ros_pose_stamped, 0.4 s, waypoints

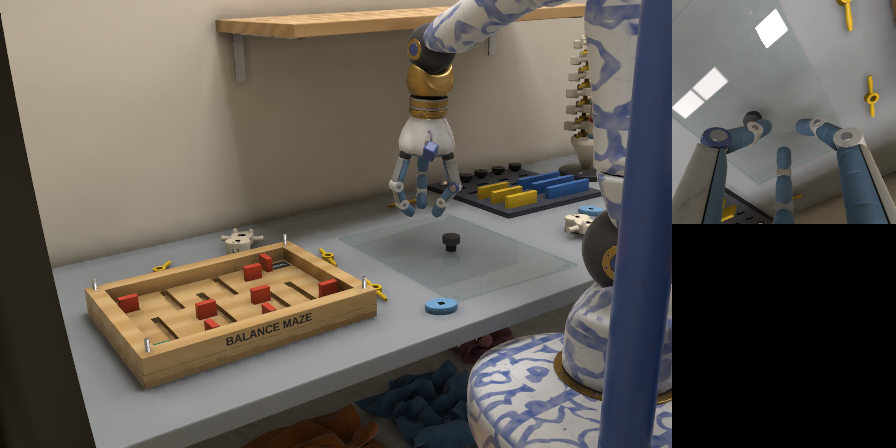R 430 23 86, 6 1 -100, 91 41 6, 33, tips 0 -25 147, 21 12 146, -21 12 146. Base. Camera -449 739 433, 81 -50 -32, -54 -84 -3
pose: {position: {x: 0.4304, y: 0.0234, z: 0.0859}, orientation: {x: 0.542, y: 0.840, z: 0.021, w: 0.021}}
gripper: {position: 0.0328}
thumb: {thumb_x: 0.0000, thumb_y: -0.0246, thumb_z: 0.1467}
index: {index_x: 0.0214, index_y: 0.0119, index_z: 0.1464}
middle: {middle_x: -0.0209, middle_y: 0.0120, middle_z: 0.1463}
base: {forward: 0.0000, left: 0.0000, turn_left: 0.000}

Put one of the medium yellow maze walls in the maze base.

pose: {position: {x: 0.4668, y: -0.1236, z: 0.0804}, orientation: {x: 0.629, y: 0.773, z: 0.052, w: 0.059}}
gripper: {position: 0.0325}
thumb: {thumb_x: 0.0000, thumb_y: -0.0247, thumb_z: 0.1467}
index: {index_x: 0.0215, index_y: 0.0118, index_z: 0.1463}
middle: {middle_x: -0.0207, middle_y: 0.0118, middle_z: 0.1464}
